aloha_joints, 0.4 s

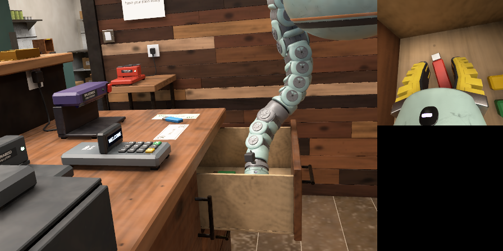R joints -62 -4 -11 15 39 -14 72, 86 269 19, -52 53 -67, 71 70 1, 43. Torso joints 702. Camera -639 874 513, 84 -48 -26, -51 -86 -8
[-1.085, -0.076, -0.195, 0.265, 0.677, -0.253, 1.258, 0.50, 0.702]

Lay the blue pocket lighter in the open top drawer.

[-1.122, -0.073, -0.186, 0.266, 0.701, -0.248, 1.279, 0.48, 0.731]
